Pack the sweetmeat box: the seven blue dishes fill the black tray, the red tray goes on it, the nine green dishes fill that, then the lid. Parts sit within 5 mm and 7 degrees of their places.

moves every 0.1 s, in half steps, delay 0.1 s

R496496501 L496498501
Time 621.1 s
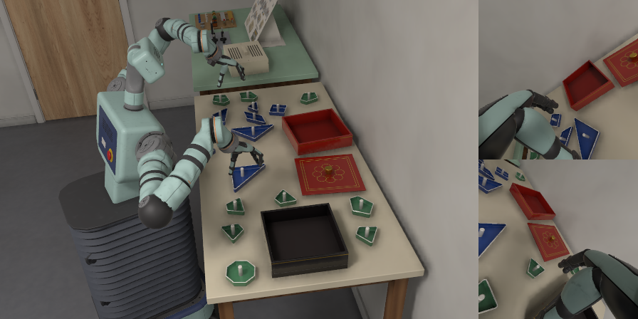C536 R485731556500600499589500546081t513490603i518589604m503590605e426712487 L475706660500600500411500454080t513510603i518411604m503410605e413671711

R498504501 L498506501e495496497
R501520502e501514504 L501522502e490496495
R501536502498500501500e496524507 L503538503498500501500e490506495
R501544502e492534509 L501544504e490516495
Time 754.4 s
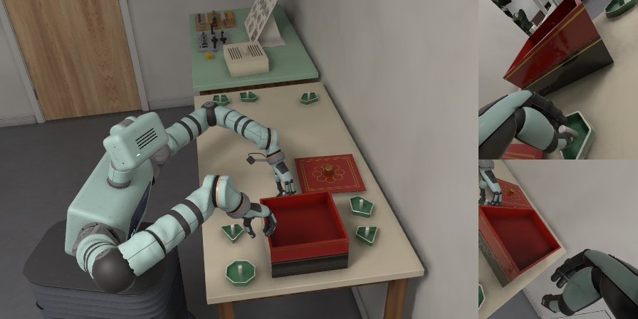C536 R494725474500600500595500531022t513522605i517557605m503556605e418690416 L517775574500600500439500579013t513474605i518448606m503447605e453732646

Lt499501500i500507500m500505500
Li500502499m500505500
L498498501i499501499m500505500
Li499501499m500505500
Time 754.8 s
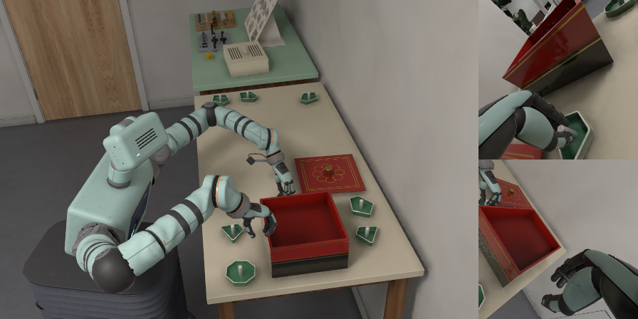C536 R494725474500600500595500531022t513522605i517557605m503556605e418690416 L517775574500600500439500579008t513474605i518453607m503453605e453732646

Lt501495499i500506498m500500499
Lt501490497i500507497m500500499
Lt501489497
Lt501491497i500503499
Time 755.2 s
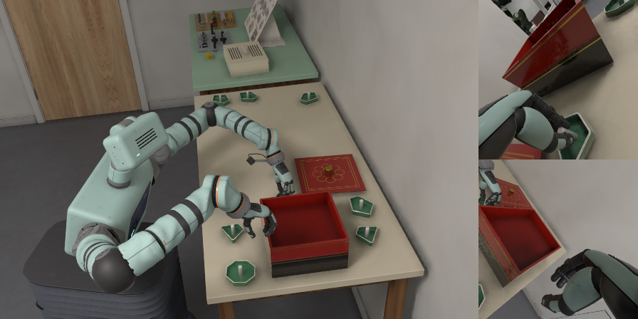C536 R494725474500600500595500531022t513522605i517557605m503556605e418690416 L517775574500600500439500579005t512474605i518459605m503455605e453732646

L498492499t502493498i499500500m500502499
L498478499498500501500i500497501m501504498
L498458499t501495499i500498501
L500430487500490500500
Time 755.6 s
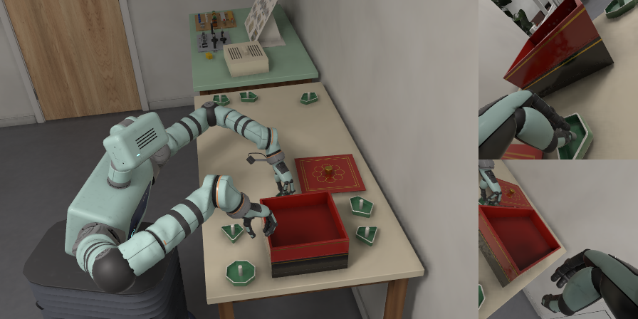C536 R494725474500600500595500531022t513522605i517557605m503556605e418690416 L517774574500600500439500579002t513471604i517461604m503453605e453731646

L503406474500478500500
L505394459500468500500t500495499m500504498
L506394448500460500500t500494499i500501500
L506406448500460500500m500505498
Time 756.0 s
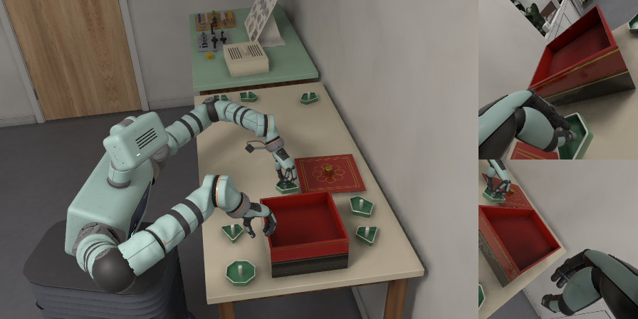C536 R494724474500600500595500531022t513522605i517557605m503556605e418690416 L518755569499600499428500569002t513471604i518460605m504452606e456725642

L507424452500462500500m500506497
L508452448500458500500
L508478441499452498500
L508494433501446498500
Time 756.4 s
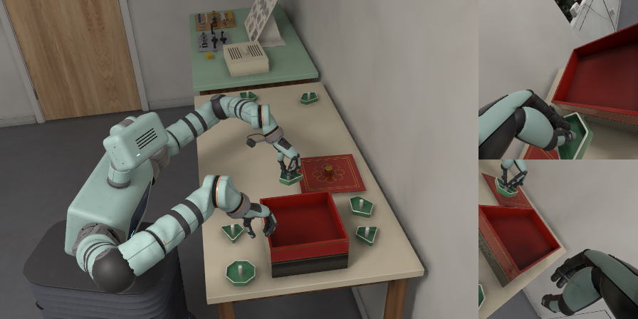C536 R494725474500600500595500531022t513522605i517557605m503556605e418690416 L520740557499600499410499543001t513471604i518461605m503452605e465716631

L508498429500444500500
L508502433500448500500
L507504444499454498500
L505506459499466498500
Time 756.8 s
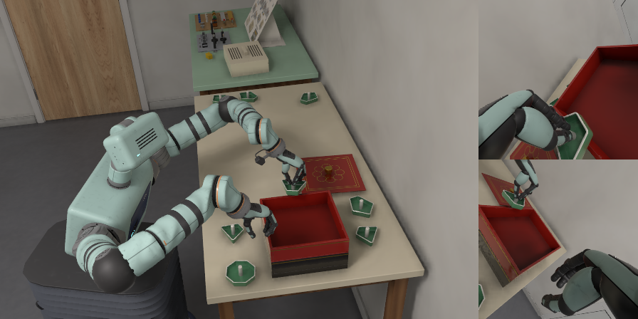C536 R494725474500600500595500531022t513522605i517557605m503556605e418690416 L523739543499600500400499504001t513471604i518461605m503453605e473710613

R497496503 L502506472500476500500
L498502486500488500500t499494498
L497498497
L499498502499500498500
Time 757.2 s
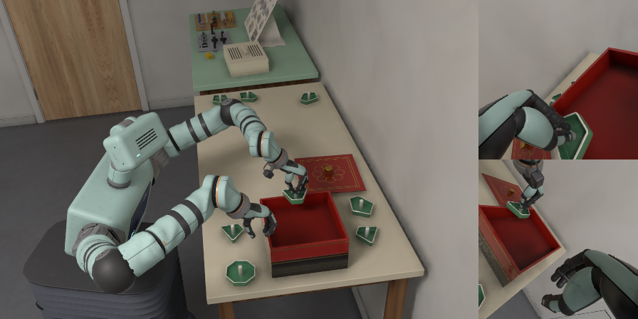C536 R494725474500600500595500531022t513522605i517557605m503556605e418690416 L524741536499600500401499485001t513471604i518461605m503453605e475706603

hold
hold
hold
hold
L498500501502498499500
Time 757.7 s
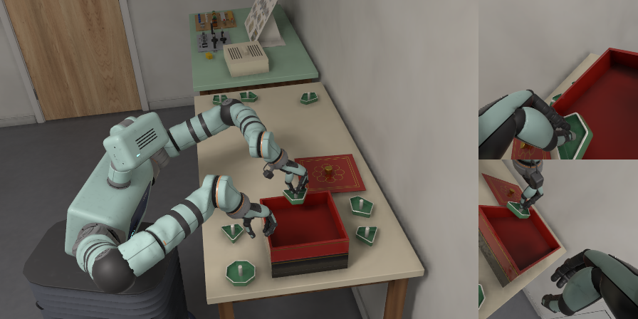C536 R494725474500600500595500531022t513522605i517557605m503556605e418690416 L524741536500600500401500485001t513471604i518461605m503452605e476707603

L498504501504496499500
L499508498506494498500
L499514498506494498500
L498528499504496499500
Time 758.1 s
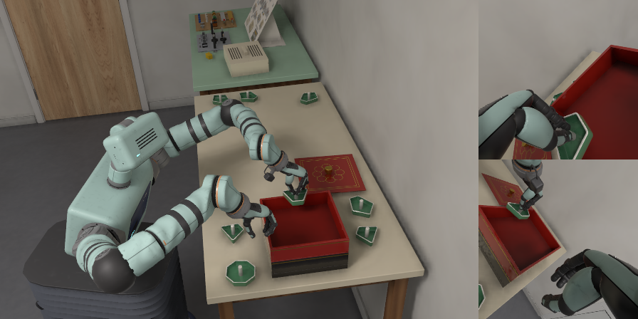C536 R494725474500600500595500531022t513522605i517557605m503556605e418690416 L524743536501600502402501482001t513471604i518461605m503452605e476706601

L498542501
L497546505
L497544505
L498532507t498494498
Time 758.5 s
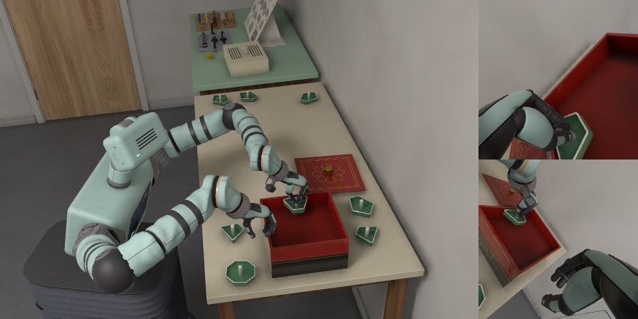C536 R494725474500600500595500531022t513522605i517557605m503556605e418690416 L524751536501600504402502480001t513471604i518461605m503452605e477710601

L496520507
L495508506
hold
hold
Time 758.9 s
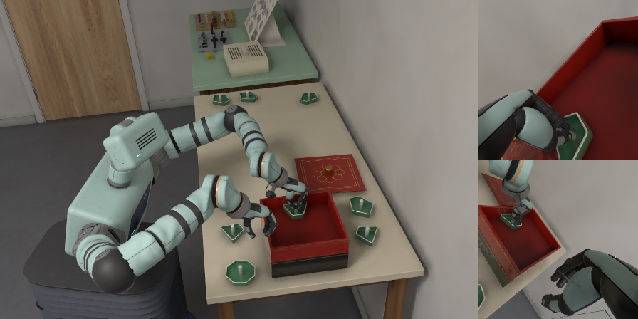C536 R494725474500600500595500531022t513522605i517557605m503556605e418690416 L524757537501600504402502480001t512471604i518461605m503452605e478713602

Lt499496498m501504498
Lt500499500m500501500
Lt500501500i500499500m500499500
Lt500501500m500499500
Lt500502500i500497501m500498500
Lt500502500i500496501m500498500
Lt500506500i501490501m500494500
Li500481500
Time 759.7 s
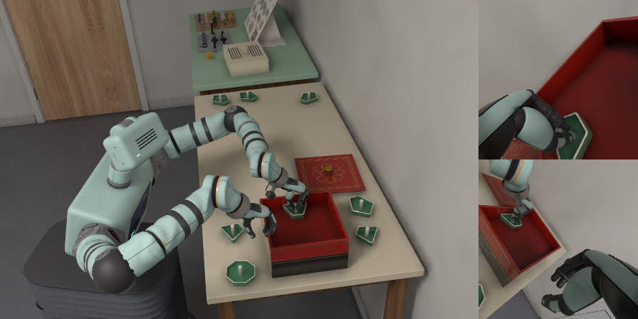C536 R494725474500600500595500531022t513522605i517557605m503556605e418690416 L524757537501600504402502480005t512473604i518461605m503450606e478713602

Lt500503500i500479499
Lt501500500i500488499
Lt500499500i500498500
L498496501i500503501m501500500
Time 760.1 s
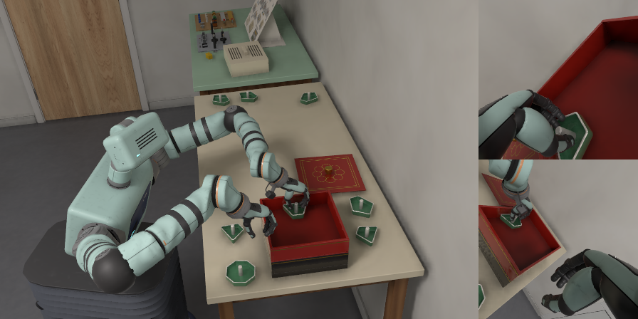C536 R494725474500600500595500531022t513522605i517557605m503556605e418690416 L524757537501600504402502480022t512477604i518441604m503445606e478713602

Li500503501
hold
hold
L498494501i500501500
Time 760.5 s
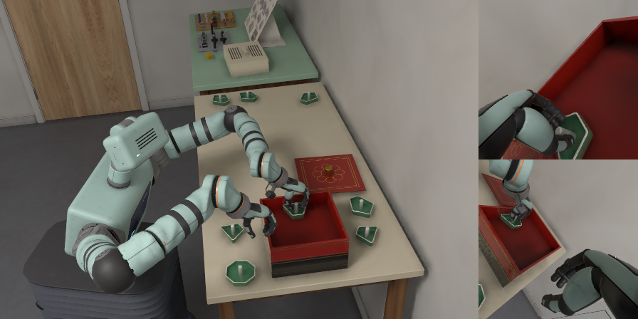C536 R494725474500600500595500531022t513522605i517557605m503556605e418690416 L524757537501600504402502480019t512477604i518444605m504445606e478713602

L498488501
L499474502
L497460505t500501500i500499500m500499500
L498454513
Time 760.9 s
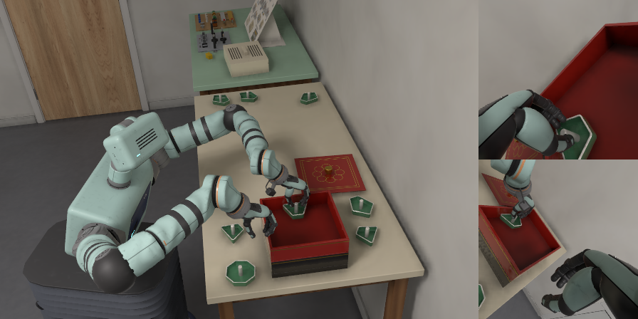C536 R494725474500600500595500531022t513522605i517557605m503556605e418690416 L524754537501600504402502480019t512477604i518445605m504445606e477712602

L498454530500504500500
L500464558498508501500i500499500
L500476585498512501500
L500484602500514500500
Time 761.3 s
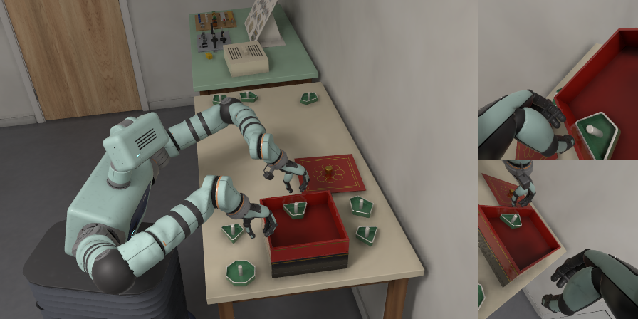C536 R494725474500600500595500531022t513522605i517557605m503556605e418690416 L524746546501600503401502485021t512478604i518444605m504444606e474708609

L502486606501514502500
L502486606499514502500
L502488606498514501500
L500488608500514500500
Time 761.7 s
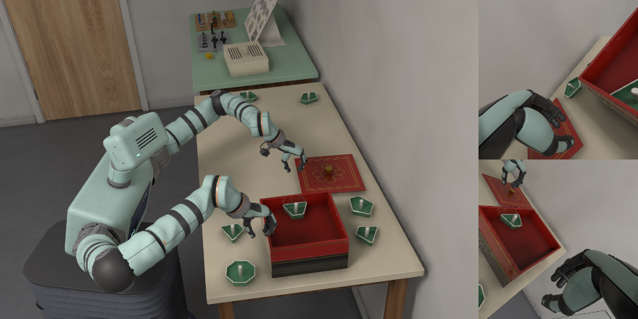C536 R494725474500600500595500531022t513522605i517557605m503556605e418690416 L525743569501600502400501496021t512478604i518443605m504444606e465711629

L500490606501514502500
L502490606501516502500
L502492606500516500500
L502492606500514500500
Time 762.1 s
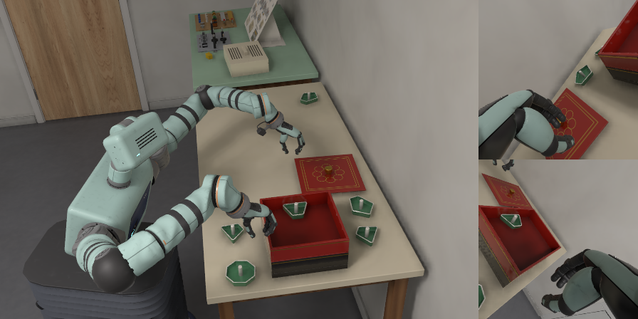C536 R494725474500600500595500531022t513522605i517557605m503556605e418690416 L525741593501600502400501508021t512478604i518443605m504444606e451713644

L502492606500514500500
L500494606500514500500
L500494606501514502500
L502496606501516502500
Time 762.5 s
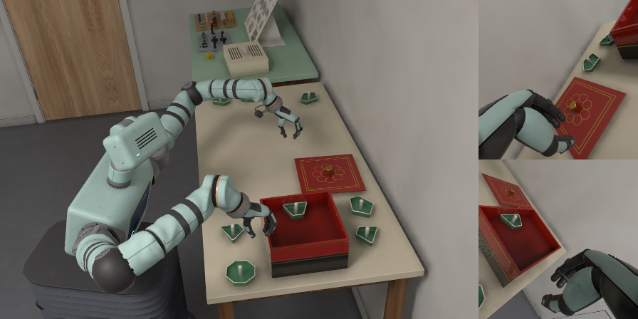C536 R494725474500600500595500531022t513522605i517557605m503556605e418690416 L525741617501600501402501518021t512478604i518443605m504444606e438712652

L502498606500516500500
L501498604500514500500
L501498604501514502500
L499500596501514502500
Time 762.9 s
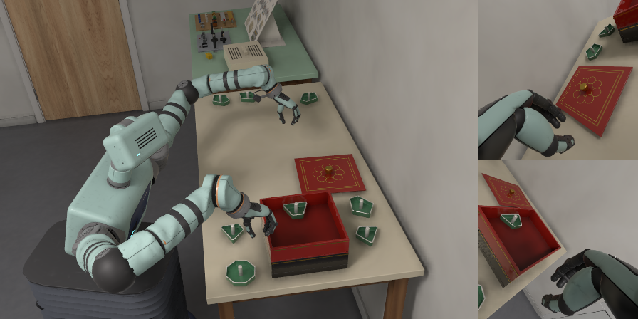C536 R494725474500600500595500531022t513522605i517557605m503556605e418690416 L526741641500600500405500530021t512478604i518443605m504444606e433712654

L499502584502512499500
L500502565502510499500
L498502544
L498500521502502499500
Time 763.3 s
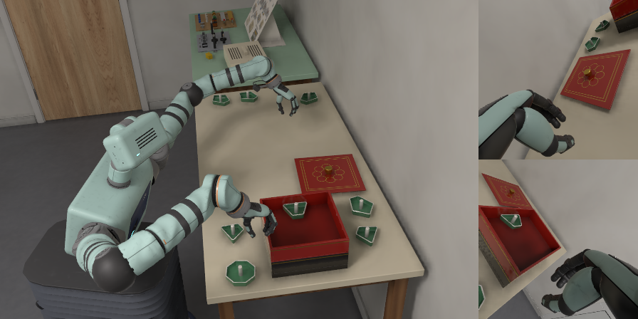C536 R494725475500600500595500531022t513522605i517557605m503556605e418690416 L526742658500600499407500538021t512478604i518443605m504444606e436714653

hold
hold
hold
hold
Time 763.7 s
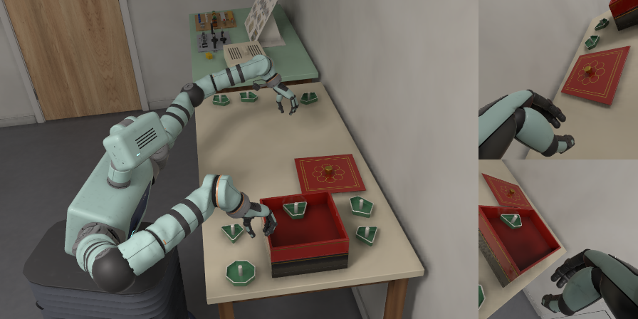C536 R494725474500600500595500531022t513522605i517557605m503556605e418690416 L526742660500600500408500539021t512478604i518443605m504444606e437714653

hold
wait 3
B501502503
B503507513
L500498500 B506514527
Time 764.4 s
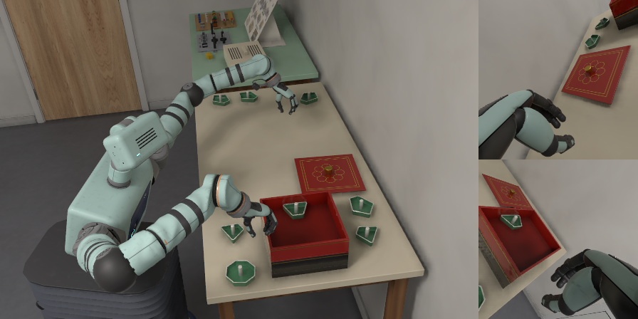C536 R494725475500600500595500531022t513522605i517557605m503556605e418690417 L526742660500600500408500538021t512478604i518443605m504444606e437714654

B510522541
B512528553
B514533562
B515537568
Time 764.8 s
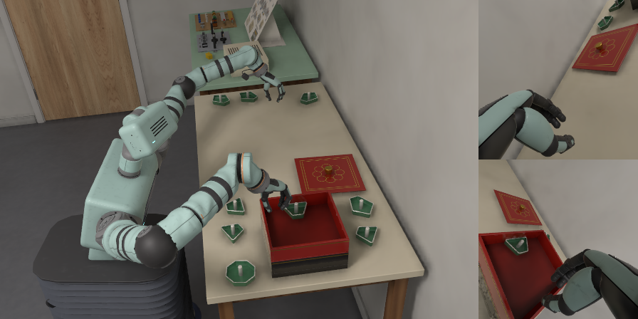C536 R508725504500600500590500544022t513522605i517557605m503556605e437690433 L513742692499600500403499524021t512478604i518443605m504444606e428714670

B515539571
B515538571
B515536568
B514534562
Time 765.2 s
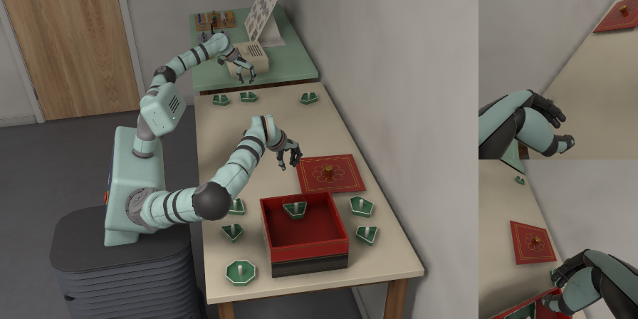C536 R519724552500600500578500563022t513522605i517557605m503556605e466690466 L484742737500600500400500503021t512478604i518443605m504444606e405714696

B512529553
B509522542
B506515528
B503507514
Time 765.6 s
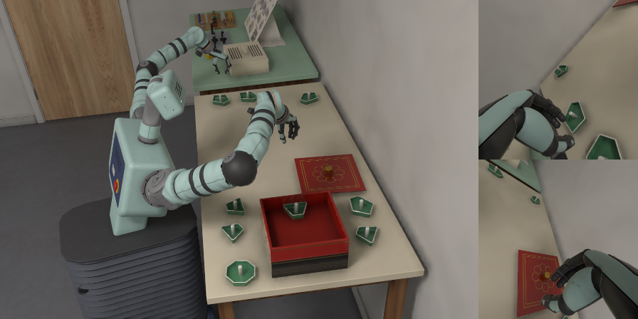C536 R521725587500600500568500573022t513522605i517557605m503556605e483690496 L459743764500600500401500488021t512478604i518443605m504444606e385714712

hold
hold
hold
hold
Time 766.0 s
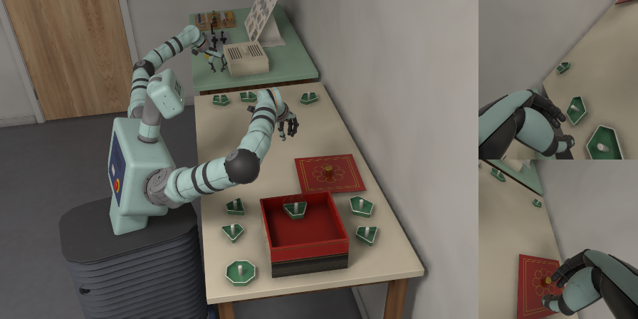C536 R521725588500600500567500574022t513522605i517557605m503556605e485690500 L456742765500600500401500487021t512478604i518443605m504444606e382714715

hold
hold
hold
R512502490500504500500 L499510496
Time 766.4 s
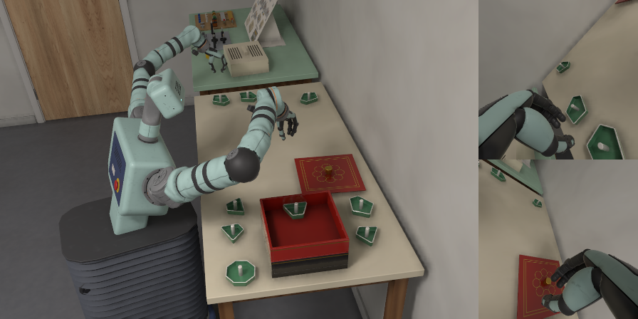C536 R521725589500600500567500574022t513522605i517557605m503556605e485690501 L456742765500600500401500487021t512478604i518443605m504444606e382714715

R527510484500508500500 L498530499
R545520475500512500500 L498552499
R559530466500514500500 L497568497
R568538461500518500500 L496574495
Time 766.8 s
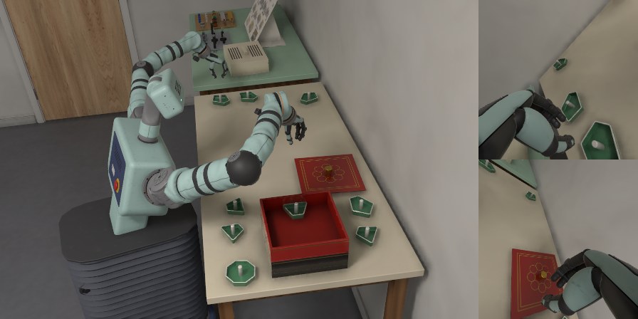C536 R529728585500600500572500570022t513522605i517557605m503556605e486691500 L456751765500600500401500487021t512478604i518443605m504444606e381715715

R573544458501520498500 L496568495
R573546456501520498500 L497554497
R571546457500520500500 L497536497
R571548458500520500500 L499516496
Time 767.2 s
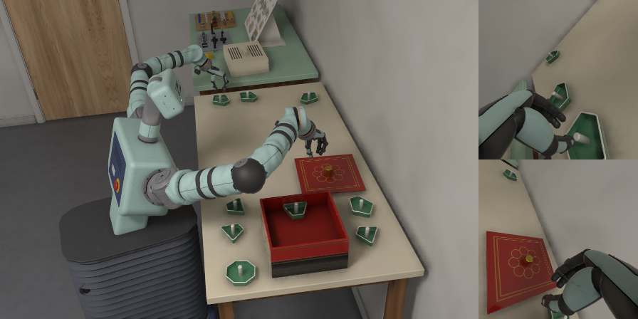C536 R545739577500600500581500558022t513522605i517557605m503556605e488697498 L456766765500600500401500487021t512478604i518443605m504444606e379717715

R571550458499518498500 L499502498
R571552458499518498500e520522517
R570552461501520498500e520522519
R570554461501520498500e523528522
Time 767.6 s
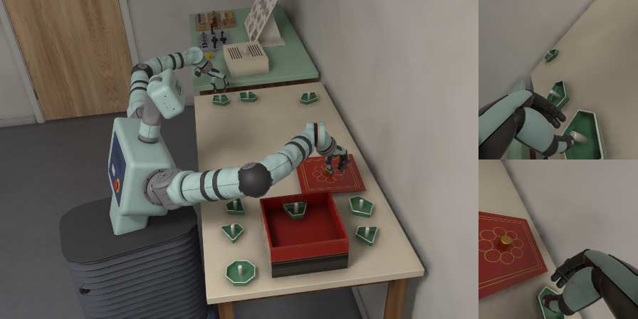C536 R561750568499600500589501546022t513522605i517557605m503556605e492702500 L456767765500600500401500487021t512478604i518443605m504444606e379718715

R566554462499518498500
R558552464499516498500
R552544470499514498500
R538536479499510498500
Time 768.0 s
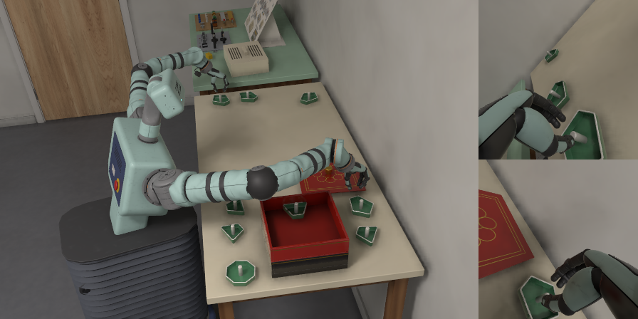C536 R576762561499600500594501534022t513522605i517557605m503556605e496708505 L456767765500600500401500487021t512478604i518443605m504444606e379718715

R523528485501506498500
R510514491501504498500
hold
hold
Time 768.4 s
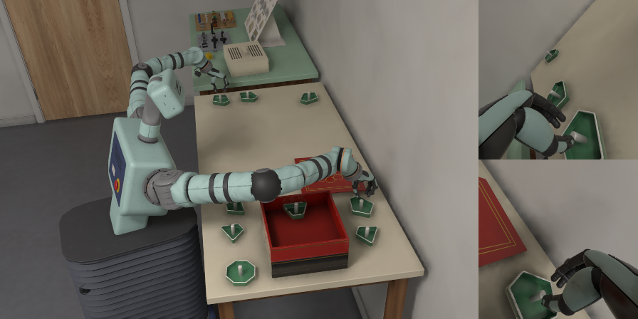C536 R580768558500600500595500530022t513522605i517557605m503556605e499712507 L456767765500600500401500487021t512478604i518443605m504444606e379718715

hold
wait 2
R498498501 L498496499
hold
hold
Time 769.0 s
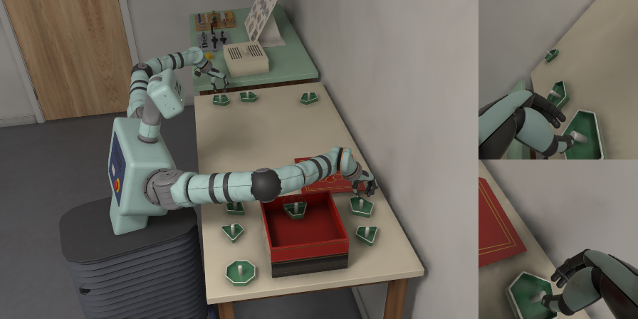C536 R580768558500600500595500530022t513522605i517557605m503556605e499712508 L456767765500600500401500487021t512478604i518443605m504444606e379718715

hold
R497508497
R495520497498500499500
R495526497
R498528499500500500500t500504500i500497500m500497500
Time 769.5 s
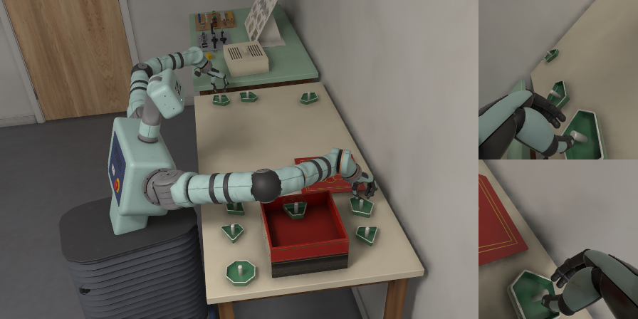C536 R580770558500600500595500530022t513522605i517557605m503556605e499713508 L456767765500600500401500487021t512478604i518443605m504444606e379718715

R498520499t500506500i500495500m500495500
R498512499i500494500m500495500
Rt500505500i500494500m500495500
Rt500501500i500494500m500495500
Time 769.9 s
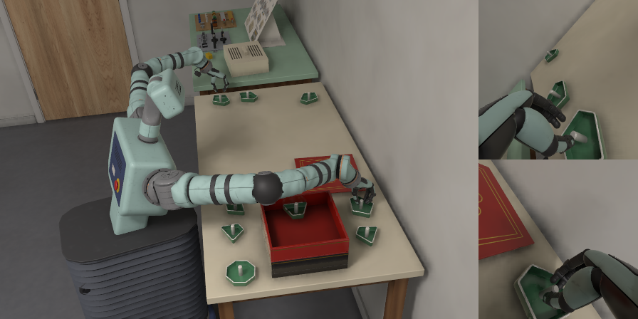C536 R580775558500600499595500530013t513527605i517553606m503552605e499715508 L456767765500600500401500487021t512478604i518443605m504444606e379718715

Rt500499500i500494500m500495500
Ri500496500m500495500
Ri500500499m500494500
Rt500504499i500497499m500499500
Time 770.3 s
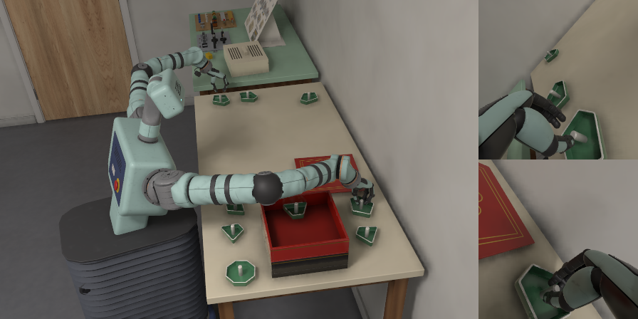C536 R580776558500600500595500530008t513526605i517547606m503547606e499715508 L456767765500600500401500487021t512478604i518443605m504444606e379718715

R497498497t501509498i500495498m500500499
Rt501508498i500495499
Rt500507498m501499499
hold
R498494499
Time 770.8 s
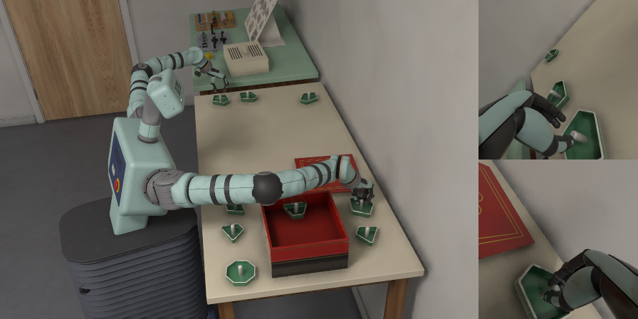C536 R580776558500600500595500530006t513528605i518546606m503546605e499715508 L456767765500600500401500487021t512478604i518443605m504444606e379718715

R498482499m500498499
R497464497
R493442490500498500500e493480496
R486426481500496500500e486468487
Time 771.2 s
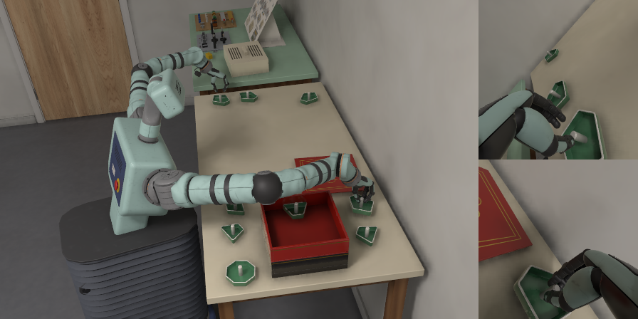C536 R580772558500600499595500530006t512528604i518546606m504547605e499714507 L456767765500600500401500487021t512478604i518443605m504444606e379718715

R476418467500492500500i499494498
R467416458501488502500t501507498m500497499
R463416450501486502500
R464420448500486500500
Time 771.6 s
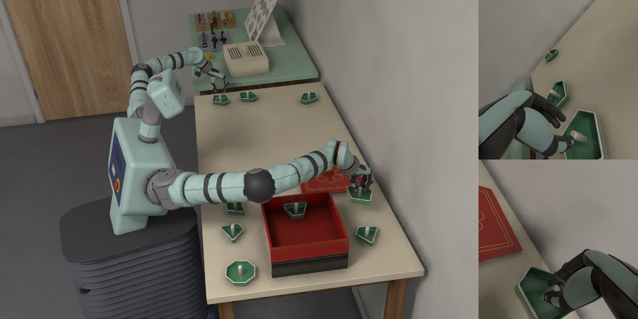C536 R576755552500600500593500536006t512528604i517546606m504546605e493707500 L456767765500600500401500487021t512478604i518443605m504444606e379718715

R465428450500488500500
R465438452501486502500i500494498
R459460443501484502500 L498498499
R451480431501482502500
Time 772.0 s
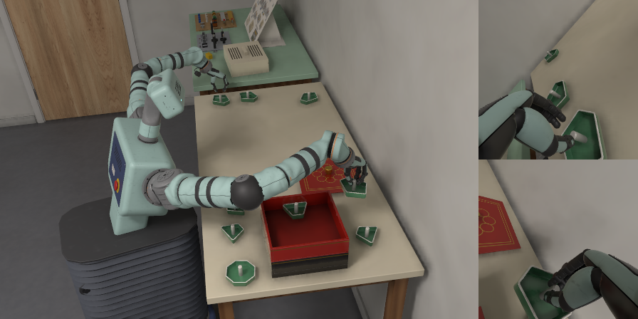C536 R568740541501600500589499545006t512528604i517546606m503546606e486704490 L456767765500600500401500487021t512478604i518443605m504444606e379718715

R446492422501480502500
R443498419501478502500
R441502417498476501500
R441504417498476501500
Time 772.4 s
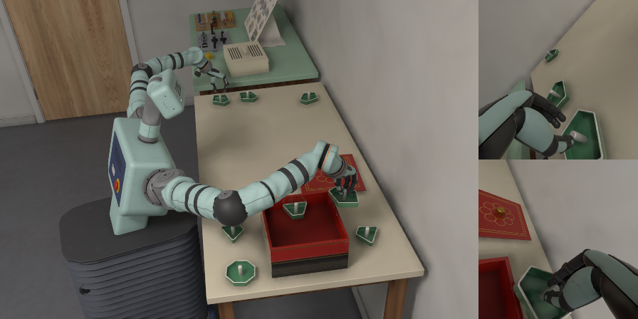C536 R557738525501600500581499558005t512528604i518545606m503546606e475707477 L456767765500600500401500487021t512478604i518443605m504444606e379718715

R447506424501480502500
R454508434501482504500
R465510450499486502500
R475510466499490502500
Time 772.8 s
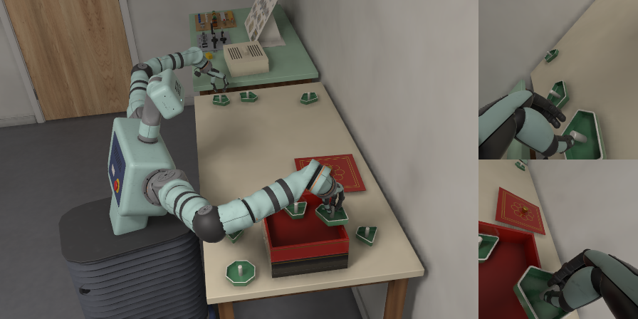C536 R546740509501600500571499570005t512528604i518545606m503546606e463710468 L456767765500600500401500487021t512478604i518443605m504444606e379718715

R484504482501494502500
hold
R498498499t502508498
hold
